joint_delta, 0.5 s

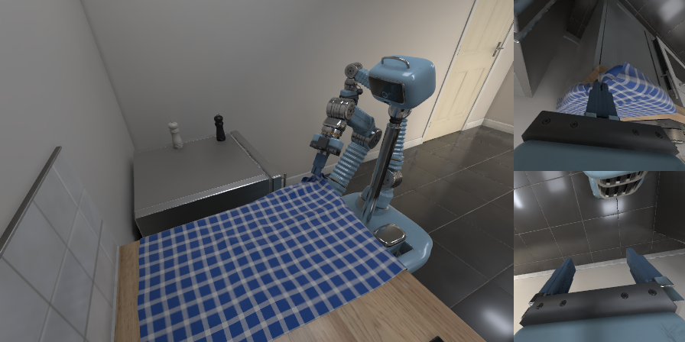R joints -12 12 16 64 -23 113 21, 425 -203 930, 0 0 -100, 0 100 0, 94. L joints 96 -63 -11 104 -10 86 6, -42 356 953, -23 50 -83, -92 -40 0, 2. Torso joints 239. Camera -575 806 1405, 77 -33 -55, -41 -91 -4

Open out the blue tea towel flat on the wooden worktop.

L500500500499500503500498
